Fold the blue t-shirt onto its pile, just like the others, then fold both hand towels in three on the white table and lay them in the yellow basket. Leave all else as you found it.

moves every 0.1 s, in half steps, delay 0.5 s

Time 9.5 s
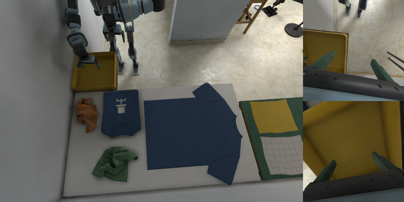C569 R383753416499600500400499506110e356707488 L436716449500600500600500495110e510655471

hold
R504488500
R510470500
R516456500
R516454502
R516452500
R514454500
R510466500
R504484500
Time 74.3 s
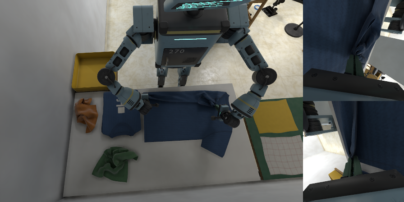C569 R489768362497572569504569428004e437685357 L626766341496572570496430572003e659681356

hold
hold
hold
hold
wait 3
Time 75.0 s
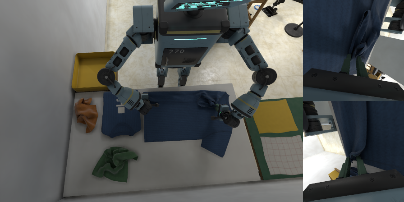C569 R489768362497572569504569428020e437685357 L626766341496572569496430572020e659681356

hold
R500496484496500502500 L500496482496500500500
R502490466492500501500 L500490460490500499500
R502484444486500499500 L498482439484500498500
R503482430482498498500 L495480431480500498500
R504478420476500499500e508470485 L493478435476500499500
R507474416472500499500 L492478443472500499500
R507470414472500499500 L489476451472500499500
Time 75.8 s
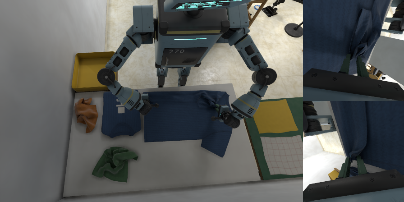C569 R489767359496574567503567426020e437684357 L626765337496574567496433574020e658680355

R507472416472500499500 L487478456472500499500
R505474414470500499500 L486478458472500499500
R507478414470500499500e509478487 L487478456472500499500
R507486412472500499500e516482486 L485480454472500499500
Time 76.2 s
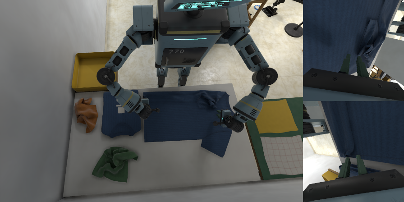C569 R490762342497584554504554416020e439679354 L625761323497585553495447584020e657676353

R505492412474500497500e518490486 L485484452472500497500
R503496412474500497500e518494486 L485484448474500497500
R501502412474500499500e522498486 L486488446476500499500
R502500410474500499500e524500486 L486488442476500499500
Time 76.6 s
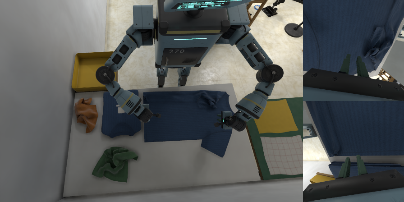C569 R492756324498594535505535406020e440674352 L622756314498594535495465594020e659670354

R501498412476500499500e524500486 L488486442476500499500
R499502430480500500500e519504488 L489494455480500500500
R499502450484500498500e513504493 L492494465484500498500
R499498472 L496494479
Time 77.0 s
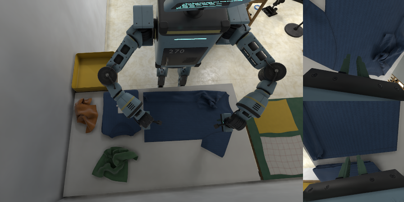C569 R492755307499598519505519402020e443673349 L619753305500598518495482598020e658667353

hold
hold
hold
B501500500
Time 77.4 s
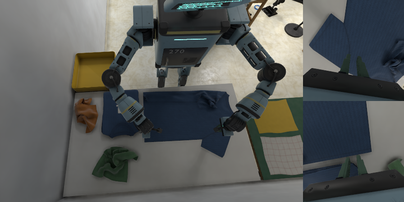C569 R492755289500600502505502400020e449673346 L616750293500600501495499600020e656666351

B509500501
B521499502
B529498503
B525499502
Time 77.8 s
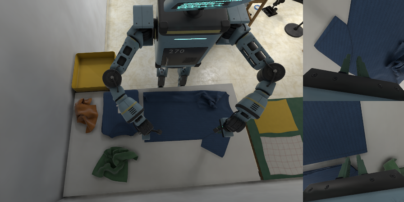C569 R492755288500600501505501400020e450673346 L616750292501600500495500600020e655666351

hold
hold
hold
hold
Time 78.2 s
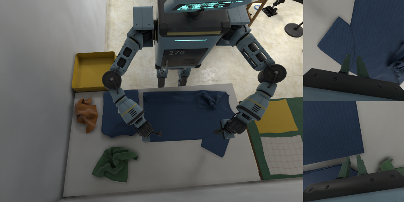C569 R493755281500600500506500400020e450673338 L617750285501600500494500600020e655665344

hold
hold
hold
hold
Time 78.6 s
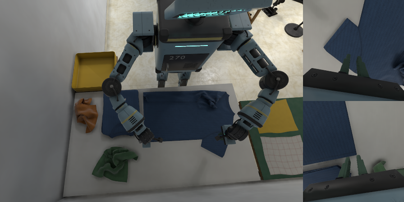C569 R493755278500600500506500400020e450673335 L617750283501600500494500600020e656665341

hold
hold
R500506500e498512502 L500506500
R502524504502500500500e490552503 L500526504502500500500e510536497
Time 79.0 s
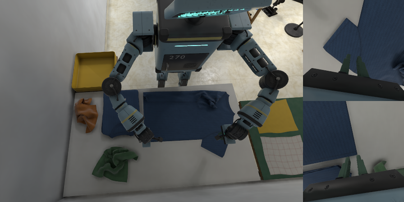C569 R493756277500600501506501400020e450673335 L617751282501600500494500600020e656666342

R501548508504500500500e481596504 L499548508504500500500e523572493
R499562508504500500500e477616504 L501562508504500500500e529590491
R498548498e481606504 L500548498e529582495
R499534494e487592505 L501534494e525574497
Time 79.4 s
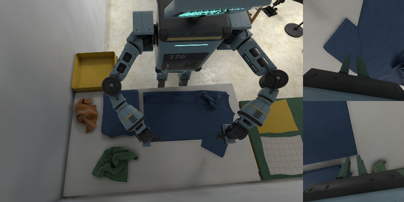C569 R493755277500600501506501400020e450673335 L617750282501600500494500600020e656666342

R499528494496500500500e489586505 L500526496498500500500e522570498
R499512492e490576503 L501512494496500500500e522564500
R501496492496500500500e498550504 L501496492496500500500e514540504
R500492496e502520502 L498492496e504516502
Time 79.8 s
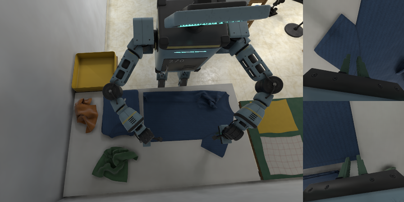C569 R493767279500600503506503400020e446696336 L617762283500600503494497600020e661683340

hold
L500508504
hold
R502502502500500500516 L500502498500500500516
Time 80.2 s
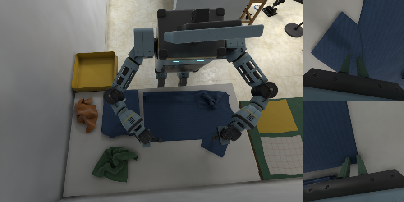C569 R493771278500600501506501400020e445710337 L617766283500600501494499600020e664694340

R500502502 L503504488
R498502502 L505506474
R496502502 L509508459
R496500502 L510510449
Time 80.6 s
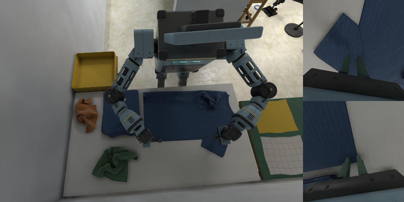C569 R493770277500600500506500400020e445712337 L617765282501600500494500600020e665696340

R496500502 L512510445
R496500504 L512510445
R496502504 L512510445
R496502502500502502500 L510510447
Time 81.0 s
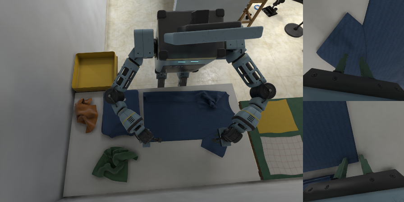C569 R493770278500600500506500400036e444712338 L618766277500600500494500600036e662696338

R496500502 L509508457498502500500
R498500502500500500500 L505506470
L504504486
L500502496500500500500
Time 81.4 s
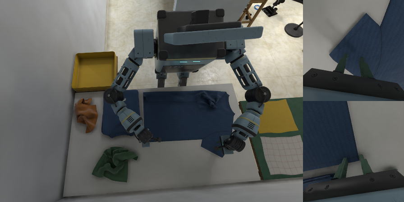C569 R492770278500600500506500400036e443712338 L621768265500600501494499600036e653697333

hold
hold
R500502502 L500502500
R502502504 L498506498
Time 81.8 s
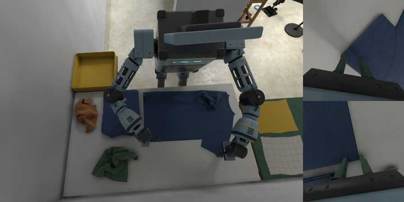C569 R492770279500600500505500400036e443712338 L622769259500600500495500600036e646698330

R503502506 L498508498
R503504506 L498506500
hold
hold
hold
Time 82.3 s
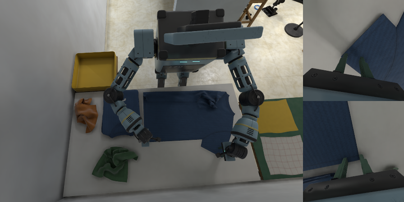C569 R492770279500600500505500400036e443712338 L622769258500600500495500600036e646698330

L500502500
R500504500 L500506500
R500506500 L500508500
R500508500 L500506500
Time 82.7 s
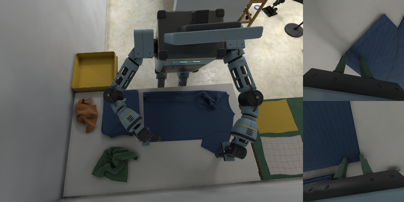C569 R492771280500600500505500400036e443712339 L622770258500600500495500600036e645698330

R500508500 L500506500
R500508500 L500508500
R500508500 L500508500
hold
hold
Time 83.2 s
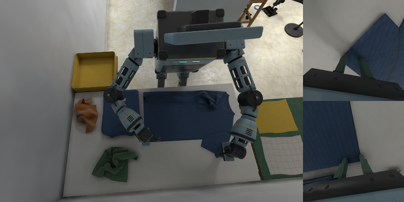C569 R492771280500600500505500400036e443713339 L622771258500600500495500600036e644699330

R502508502500500500490 L500508502500500500490
R501506506500500500490 L499508506500500500490
R499506508 L501508508502500500496
R499508506500500500497
L502508504502500500497
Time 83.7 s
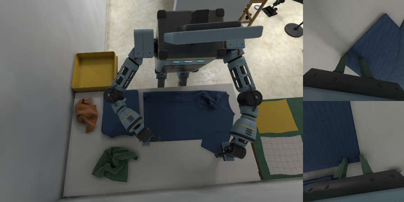C569 R492772280500600500505500400036e443713339 L622772258500600500495500600036e644699330

L502508504500500500490
hold
L502508502502500500509
hold
